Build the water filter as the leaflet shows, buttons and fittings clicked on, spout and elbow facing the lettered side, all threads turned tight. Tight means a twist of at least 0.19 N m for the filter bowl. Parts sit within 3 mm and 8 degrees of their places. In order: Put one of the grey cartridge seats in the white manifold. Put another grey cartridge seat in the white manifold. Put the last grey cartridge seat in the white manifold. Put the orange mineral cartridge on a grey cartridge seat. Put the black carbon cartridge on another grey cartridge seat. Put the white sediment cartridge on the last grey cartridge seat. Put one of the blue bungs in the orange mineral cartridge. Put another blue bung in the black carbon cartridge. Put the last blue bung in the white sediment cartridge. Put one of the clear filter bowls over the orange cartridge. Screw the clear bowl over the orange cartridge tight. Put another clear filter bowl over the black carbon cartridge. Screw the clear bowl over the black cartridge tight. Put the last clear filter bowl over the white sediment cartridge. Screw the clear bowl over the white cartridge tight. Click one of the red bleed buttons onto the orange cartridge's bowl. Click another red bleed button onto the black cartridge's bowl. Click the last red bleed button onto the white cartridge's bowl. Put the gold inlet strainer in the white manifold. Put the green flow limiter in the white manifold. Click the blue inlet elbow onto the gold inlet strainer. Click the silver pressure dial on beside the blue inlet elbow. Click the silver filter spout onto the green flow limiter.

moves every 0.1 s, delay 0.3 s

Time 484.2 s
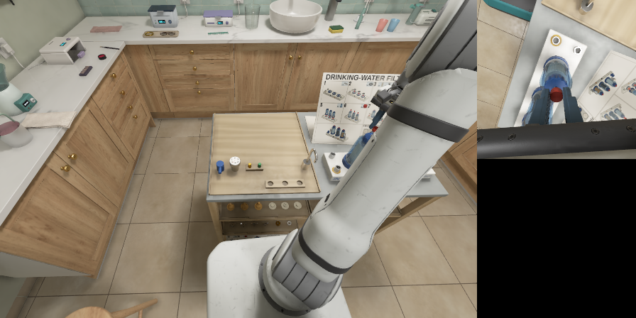C552 R612616372500600499450500587018e559520306

hold
R499505500
R499511500
R500513500
R500511500
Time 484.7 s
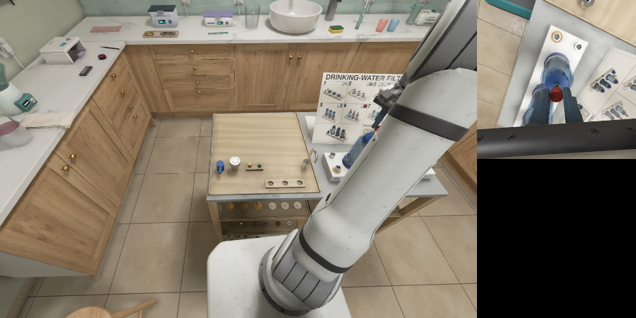C552 R614616373500600500450500587018e560521307

R500509500501500500500
R500508500
R500505500
R500502500
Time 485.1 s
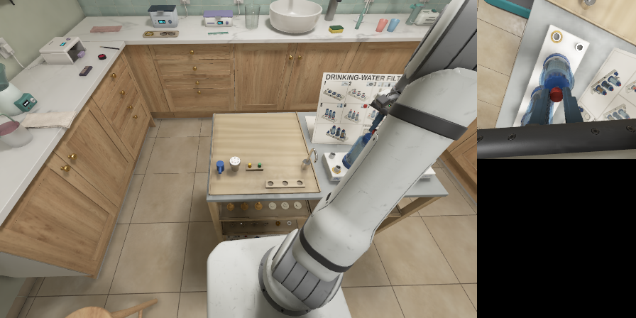C552 R614621373500600500450500587018e561522308

hold
hold
R500503500
R500505500
